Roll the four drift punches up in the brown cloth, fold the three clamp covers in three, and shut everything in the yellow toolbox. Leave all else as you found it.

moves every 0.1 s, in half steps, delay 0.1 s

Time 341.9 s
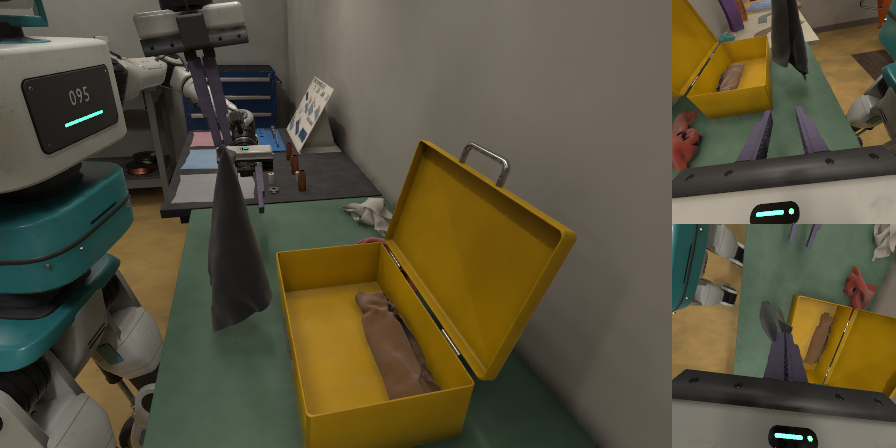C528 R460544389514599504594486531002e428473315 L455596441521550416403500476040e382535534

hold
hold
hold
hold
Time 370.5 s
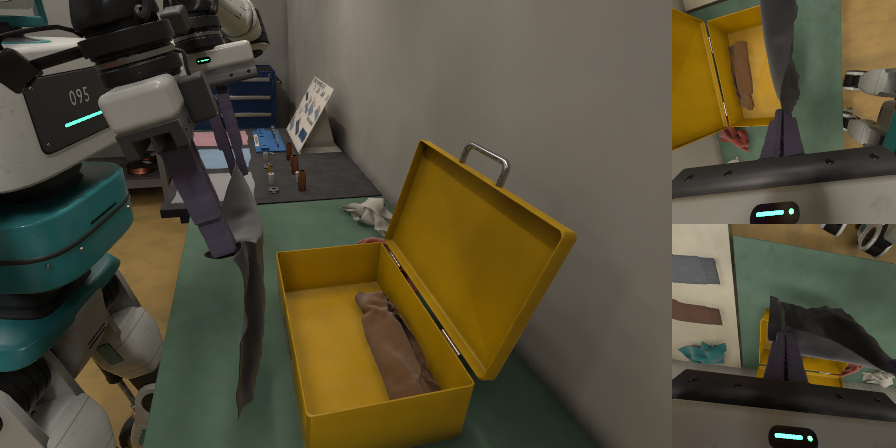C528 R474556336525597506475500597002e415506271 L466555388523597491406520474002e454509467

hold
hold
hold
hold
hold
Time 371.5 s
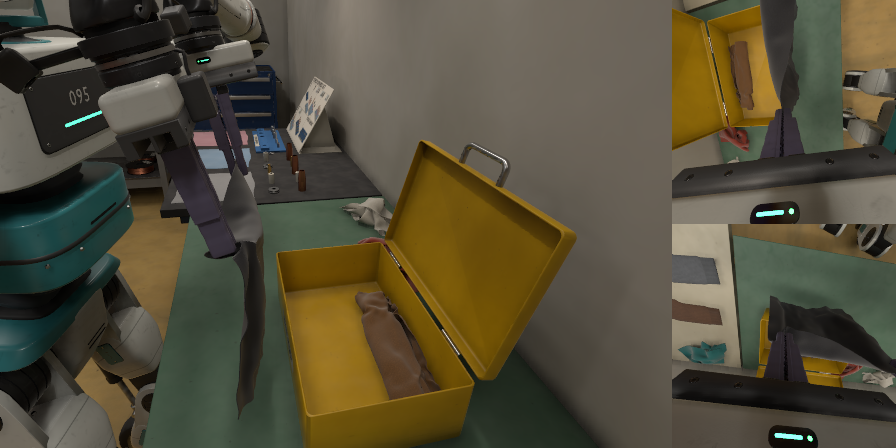C528 R474556336525597506475500597002e415506271 L466555388523597491406520474002e454509467

R506486503 L506486503498490498500
R510478504 L509480505498484498500
R513474506500500498500 L513474506496482497500
R517470507 L517468507494478497500
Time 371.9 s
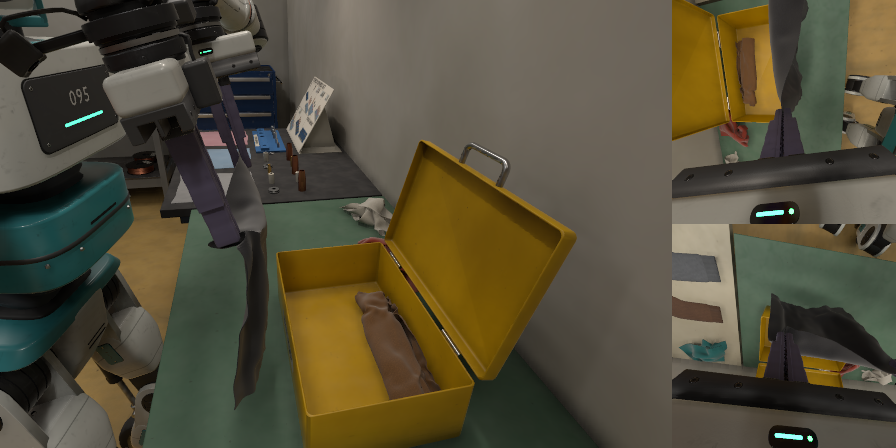C528 R476553337525597506475500597002e416504272 L468552389525596493409521465002e453507466

R521466509e510476516 L521464509494474497500
R526468512500500498500 L526464512494472497500
R532474513 L532470515495474495500
R536486514 L538480516495478495500
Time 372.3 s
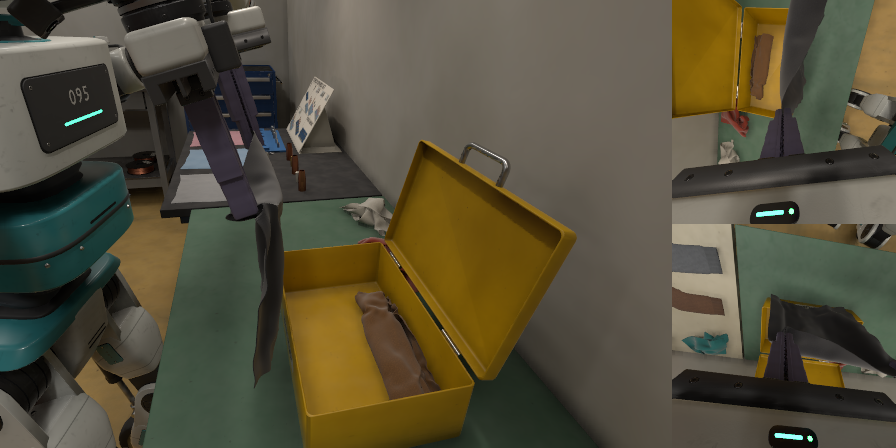C528 R481546339526596506476500597002e419500276 L473544391529596494418521447002e452503467

R540496516500500498500 L542490517494482497500e494492511
R546500519501500496500 L546494519494484499500
R548500520 L548496520496486499500
R552500520 L550498520496488499500
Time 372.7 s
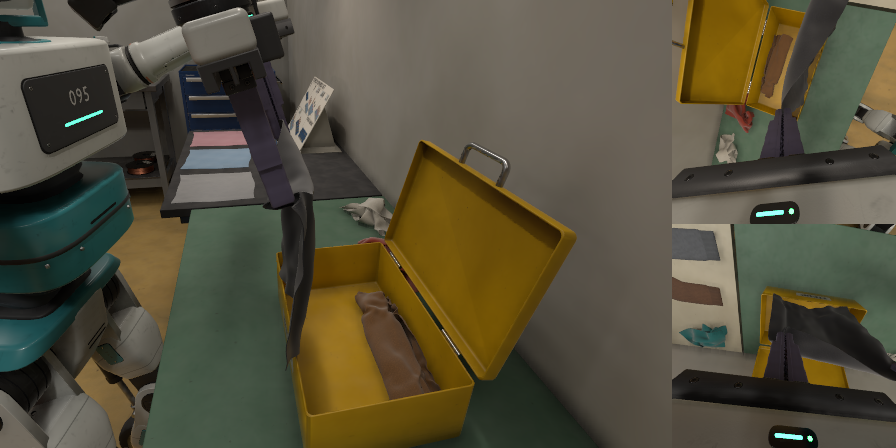C528 R490544343527596507476500597002e425497281 L482542395531595494426520435002e450502469

R553500520e528490531 L552498520496490497500
R552502518500500498500e524490530 L552498518498492498500
R550500516 L550500516498492500500
R548504514 L548502514498492500500
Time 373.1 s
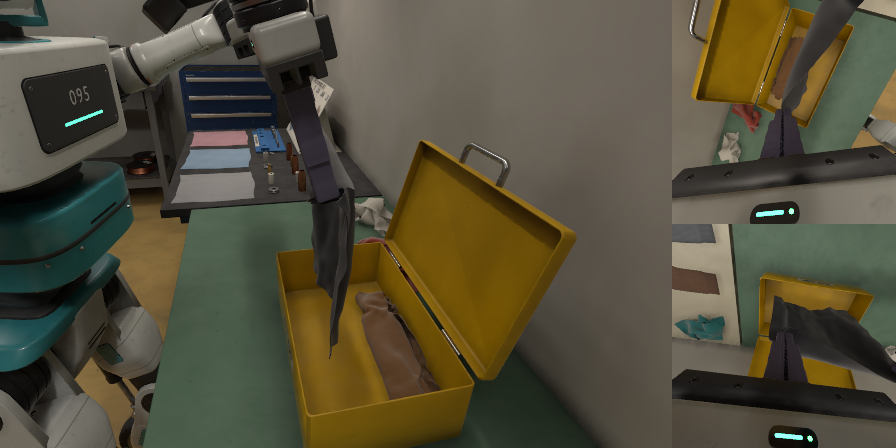C528 R502545347528596507476500597002e431495288 L494541399531595494431519430002e451503471

R547508513 L549504512498494500500
R547512511 L547510511498494500500
R545516511 L545516511498494498500
R545524511500500498500 L545522511498496498500
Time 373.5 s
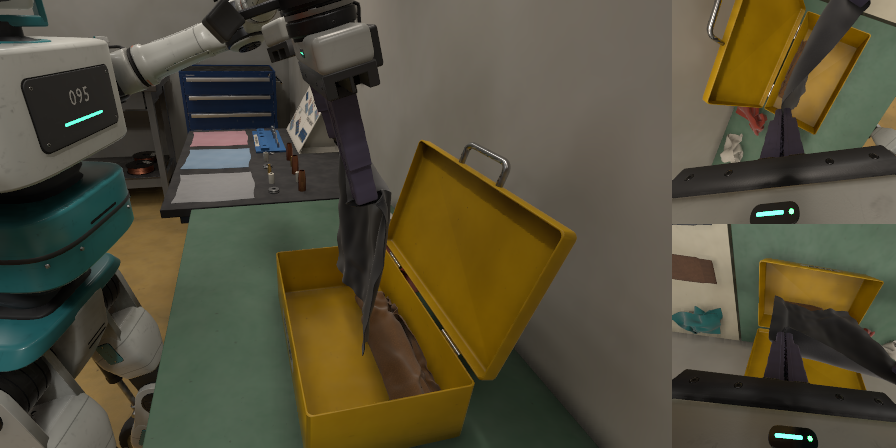C528 R512547350528596507476500597002e438496295 L504543402531595494435517426002e452505469

R543526511 L543524511498496500500
R539526510 L539524510
R533526507e517508521 L533524507
R527522506e512506516 L527520506500498498500
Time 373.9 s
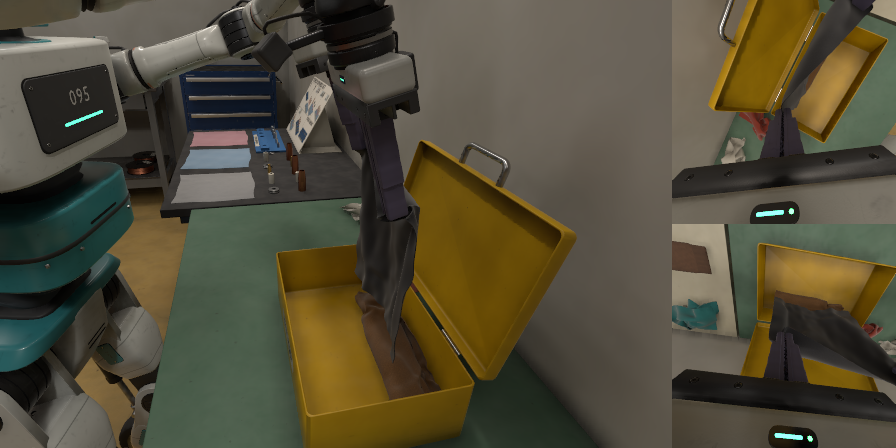C528 R521553352528596507476500597002e444499301 L513548404531595494437516424002e453509468

R521518505e512508514 L521518505
R517514505e509508509 L516514504
R512510502e505506507 L512510504
Re502502502
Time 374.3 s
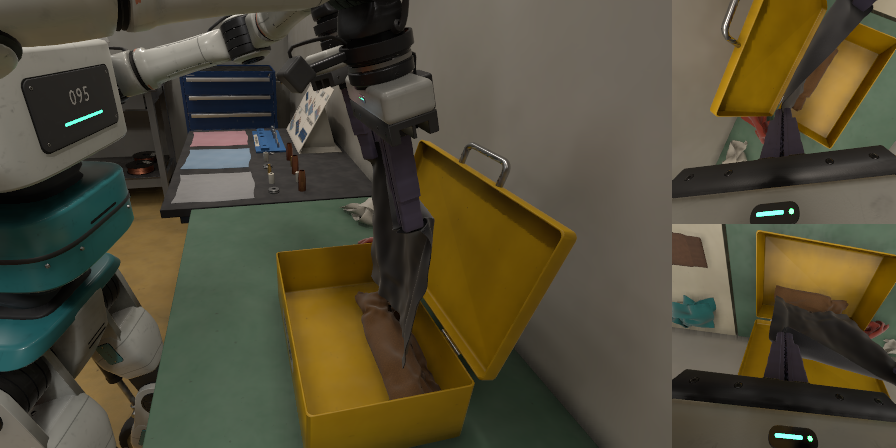C528 R526557353528596507476500597002e446501304 L518552406532595495437517424002e454511467

R502500500
R500500500
hold
hold
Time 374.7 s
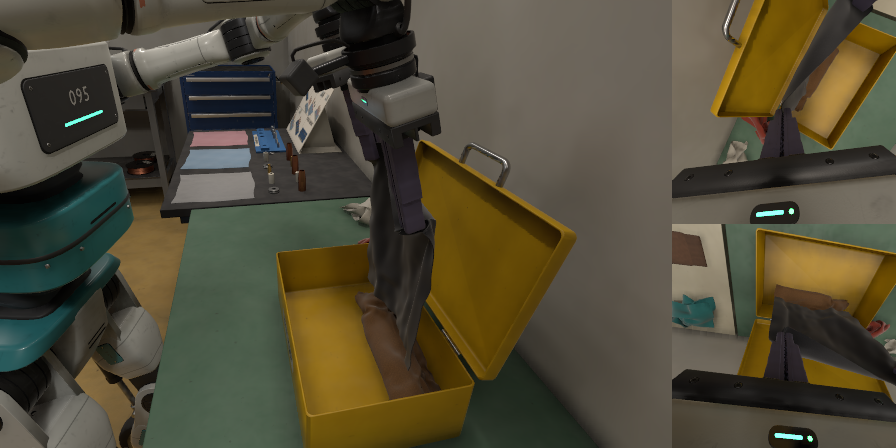C528 R526557353528596507476500597002e447501305 L518552406532595495437517424002e454512467

hold
hold
hold
hold
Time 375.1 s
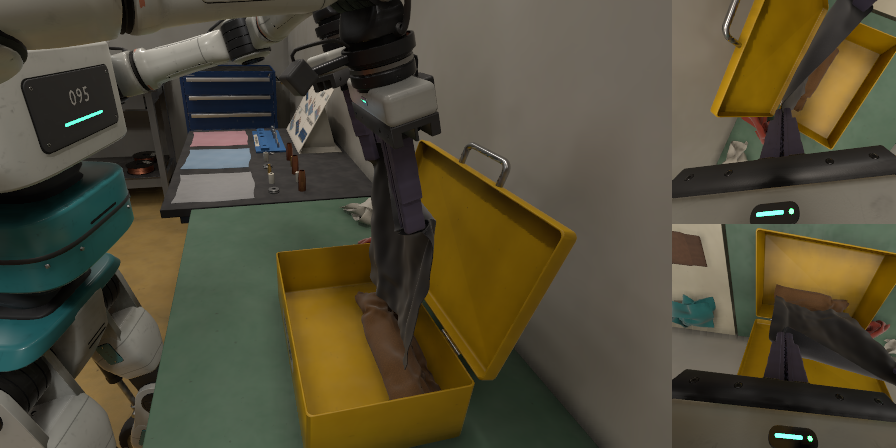C528 R526557353529596507476500597002e447501305 L518552406532595495437517424002e454512467

hold
hold
R500504500 L500504500
R500510500 L500510500502500502500
R498516500 L498516500504500503500
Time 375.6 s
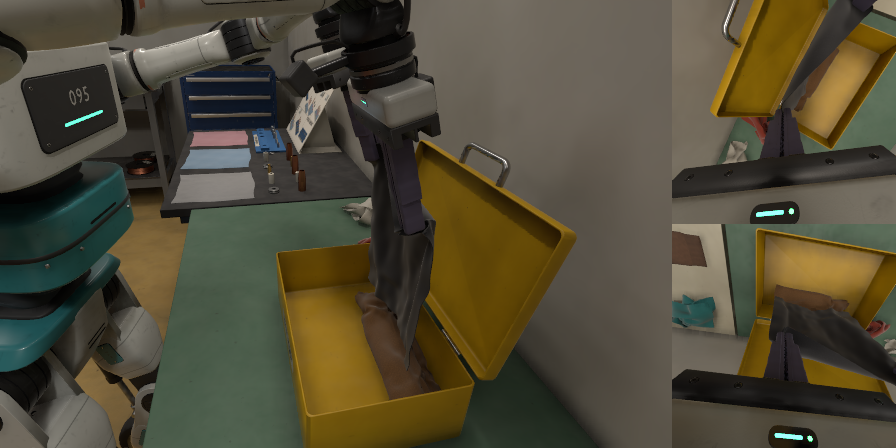C528 R526557353529596507476500597002e447501305 L518553406532595495437517424002e454512467

R496518499 L496518497504500501500
R494522499 L494522497506498501500
R492526499 L492526499
R488526496 L490524498502500500500e501502504
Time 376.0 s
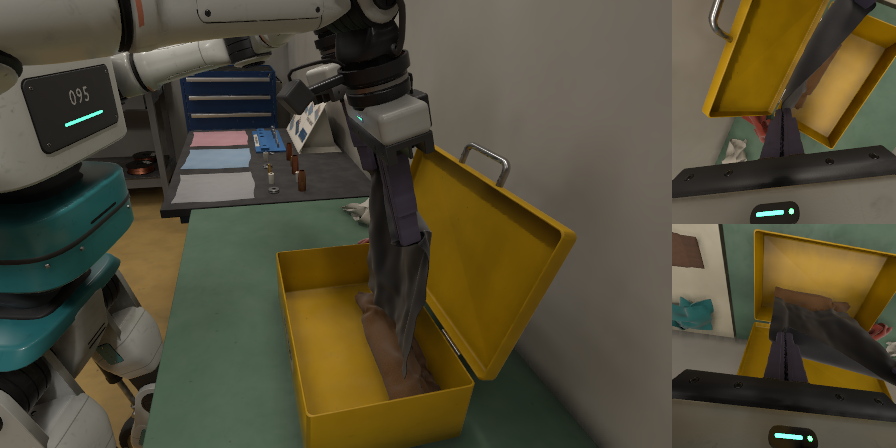C528 R525562353529596507476500597002e447503303 L517558405531595498438519424002e455513466

R486522496 L486522498
R483520495500500502500 L483520495500500502500
R481520495 L481520495499500504500
R479518495499498504500 L479518495
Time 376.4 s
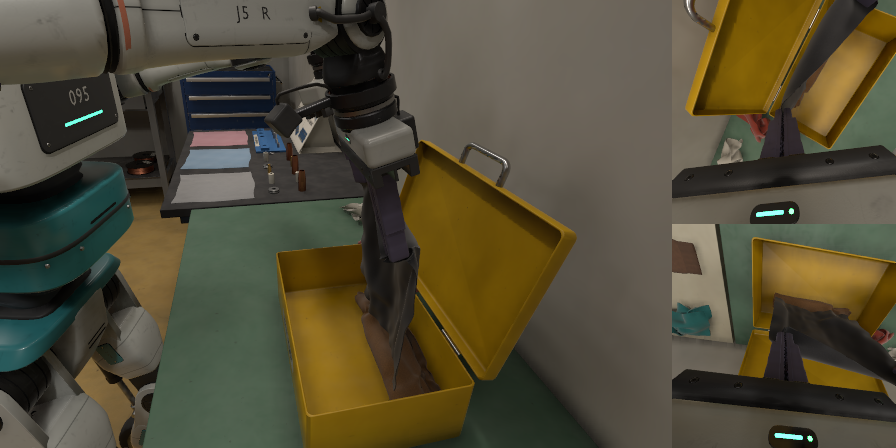C528 R522567352528596507476500597002e446505300 L514563405530595499437519424002e455515468

R477516494 L477516494499500504500
R477514494499500504500e488496486 L475516494
R477514494 L475514494499500504500
R475512494499500504500 L477514494499500504500
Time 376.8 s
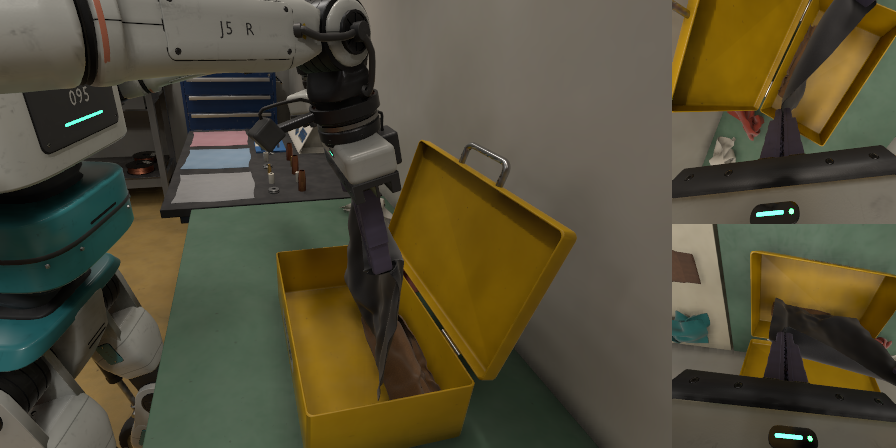C528 R517571351526596506475500597002e444505297 L509566403528596498437517425002e455516469

R475514494499500504500 L475512492499500504500
R475516494499500504500 L475514494499500504500
R477516492499500504500 L477516494499500504500
R477516494499500504500 L477516494497500504500
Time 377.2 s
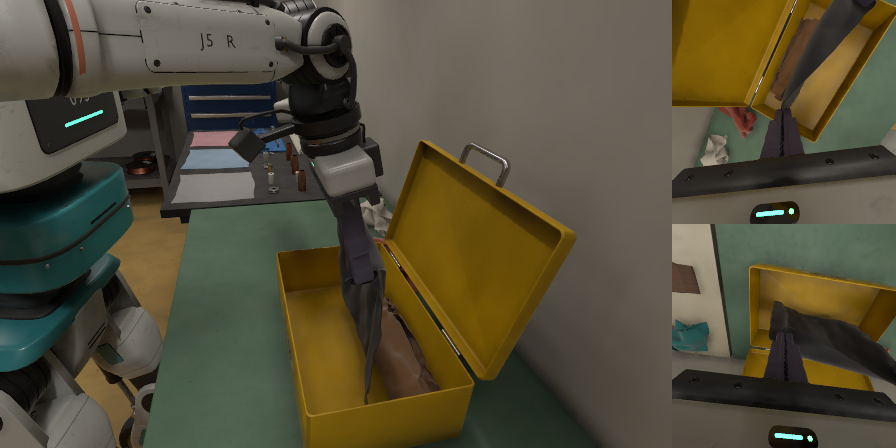C528 R511574350524597506476500597002e442506293 L503569402525597498436515424002e455518470

R477516494499500504500 L477516494497500504500
R477516494497500504500 L477516494499502504500
R477518494497500504500 L479516495499500504500
R479518495499500504500 L479518495499500504500
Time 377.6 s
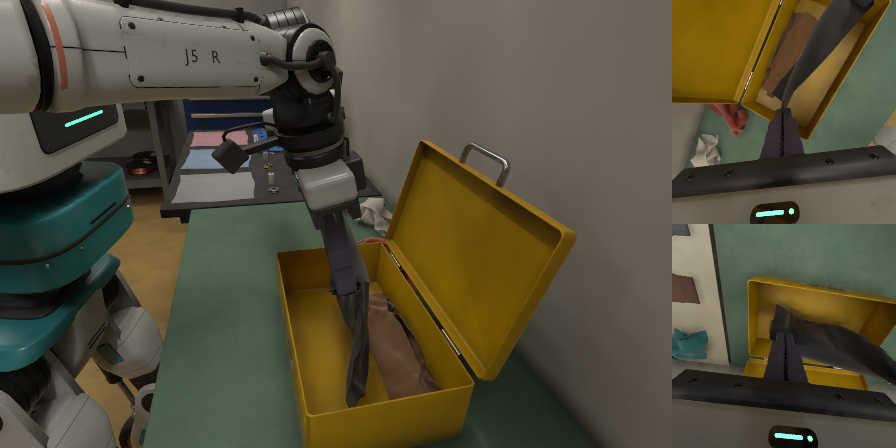C528 R506577348521598505476500597002e441507291 L498573401523597497435513425002e456520472

R479518495499498504500 L479520495499500504500
R481520495499498504500 L479520495499500504500
R481520495499500504500 L481518495
R483516495e493498493 L484516496500500502500e499502504
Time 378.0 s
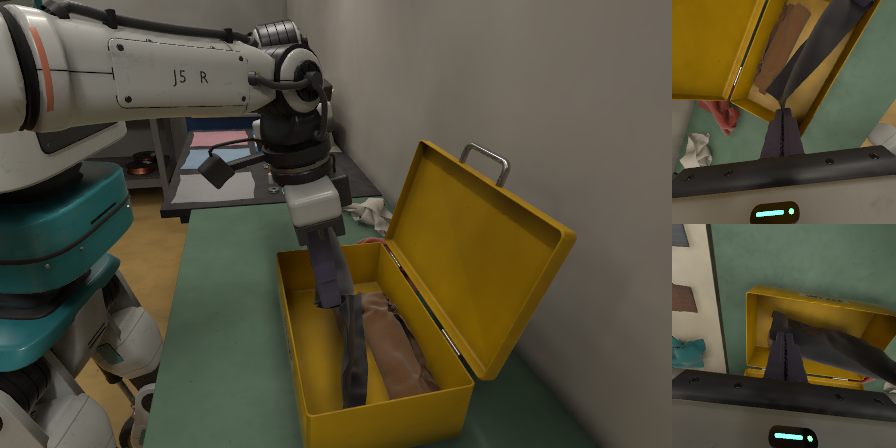C528 R501582347518598505475500597002e439508289 L493577399520598496435511425002e456522472

R486514496500500502500 L486514496500500502500e500500502
R490510498 L488510498
R494508499 L492510499500500502500
hold
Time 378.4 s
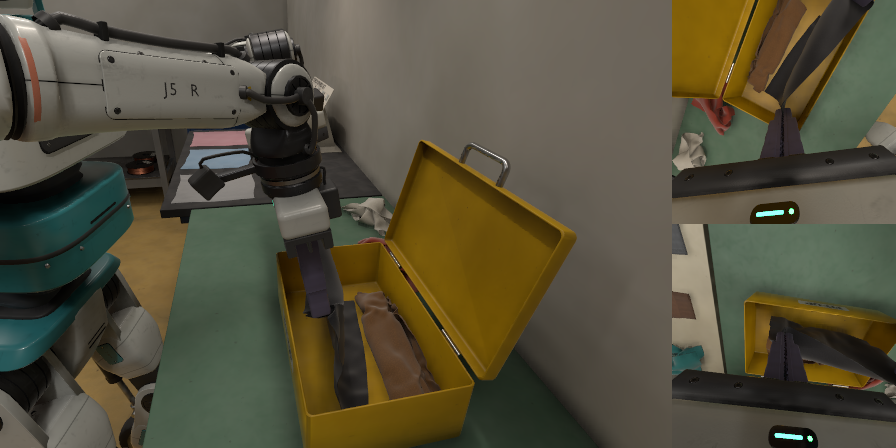C528 R499585346517598504475500597002e438508287 L491580399520598496435510425002e456523473

hold
hold
R500500500
hold
